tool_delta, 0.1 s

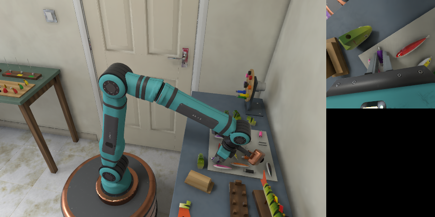R 258 852 706, -28 95 16, 51 0 86, 13. Base. Camera 875, 0 61 79, 100 0 0

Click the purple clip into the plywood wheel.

R503501493500500500487 B500500500
